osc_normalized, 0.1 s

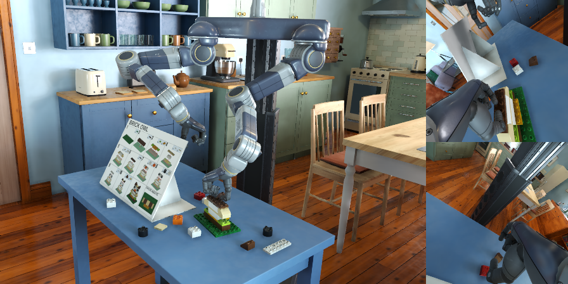R 234 -183 188, 0 0 -100, -81 59 0, 26, tips 16 19 107, 16 76 108, 6 44 74, -10 40 66, -21 39 60. L 453 0 91, 0 0 -100, 36 93 0, 6, tips 18 -30 106, 18 -60 108, 7 -43 74, -10 -40 66, -22 -39 59. Base. Camera 1590 371 641, -91 -31 -28, -34 94 3

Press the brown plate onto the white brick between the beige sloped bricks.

[0.000, 0.000, 0.000, 0.000, 0.000, 0.000, 0.45, 0.000, 0.000, 0.000, 0.000, 0.000, 0.000, 0.000, 0.000, 0.000, 0.000, 0.000, 0.000, 0.000, 0.000, 0.000, 0.005, 0.006, 0.001, 0.004, -0.001, -0.178, 0.96, 0.000, 0.000, 0.000, 0.000, 0.000, 0.000, 0.000, 0.000, 0.000, 0.000, 0.000, 0.000, 0.000, 0.000, 0.000, 0.000, 0.000, 0.000]
